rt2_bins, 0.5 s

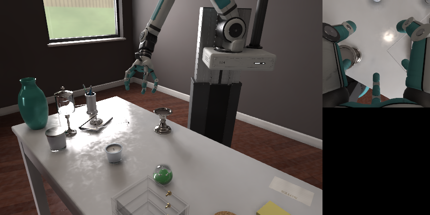R 238 -451 215, 54 -15 -83, -80 -38 -46, 120, tips 0 -68 147, 65 -21 147, 40 55 147, -40 55 147, -65 -21 147. Camera 1252 -366 564, -91 2 -41, 1 100 3

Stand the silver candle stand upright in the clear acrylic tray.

0 114 199 100 125 123 161 61 128 128 128 128 128 128 128 128 128 128 128 128 128 128 128
